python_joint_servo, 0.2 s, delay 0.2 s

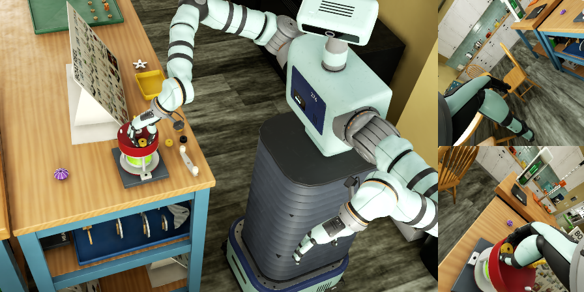R joints 117 44 -101 94 98 -84 121, 587 -81 156, -1 0 -100, 95 -30 -1, 16, tips 14 26 104, 21 55 105, 5 56 105. L joints -27 83 65 123 121 -99 53, 356 448 249, 0 0 -100, -100 0 0, 81, tips 13 10 103, 18 -89 104, 3 -90 105. Torso joints 215. Base. Camera 854 865 1188, -33 -60 -73, -91 40 8
right.servo_j([2.042, 0.776, -1.771, 1.641, 1.710, -1.465, 2.115])
right.gripper.move(0.016)
right.move_thumb(0.014, 0.026, 0.104)
right.move_index(0.021, 0.055, 0.105)
right.move_middle(0.005, 0.056, 0.105)
left.servo_j([-0.468, 1.456, 1.135, 2.147, 2.114, -1.731, 0.923])
left.gripper.move(0.081)
left.move_thumb(0.013, 0.010, 0.103)
left.move_index(0.018, -0.089, 0.104)
left.move_middle(0.003, -0.090, 0.105)
torso.move(0.215)
base.move(0.000, 0.000, 0.000)

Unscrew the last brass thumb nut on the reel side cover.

right.servo_j([1.778, 0.981, -1.484, 1.639, 1.760, -0.987, 0.748])
right.gripper.move(0.003)
right.move_thumb(0.012, 0.032, 0.103)
right.move_index(0.019, 0.051, 0.104)
right.move_middle(0.006, 0.052, 0.104)
left.servo_j([-0.468, 1.452, 1.136, 2.146, 2.114, -1.732, 0.920])
